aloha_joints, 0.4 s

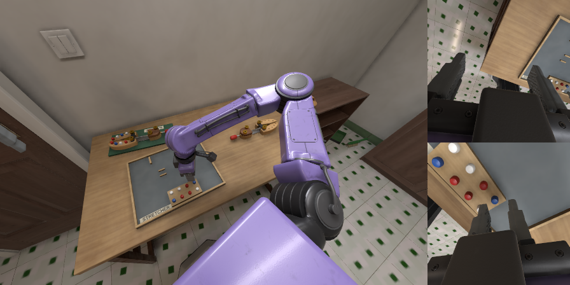R joints 118 50 60 128 -54 -88 43, 385 -155 82, 0 -1 -100, 83 -56 1, 29. L joints 142 9 18 57 16 -107 43, 600 241 316, 0 0 -100, 0 -100 0, 94. Torso joints 640. Base. Head -39 49. Camera 111 -49 593, 51 -42 -75, -63 -78 0
[2.484, 0.163, 0.307, 0.989, 0.285, -1.876, 0.759, 1.00, 2.063, 0.867, 1.055, 2.236, -0.948, -1.543, 0.742, 0.31, 0.640, 0.000, 0.000, 0.000, -0.681, 0.851]

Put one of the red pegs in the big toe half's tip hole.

[2.483, 0.164, 0.307, 0.990, 0.284, -1.874, 0.757, 1.00, 1.978, 0.767, 1.084, 2.213, -1.023, -1.475, 0.685, 0.31, 0.640, 0.000, 0.000, 0.000, -0.680, 0.851]
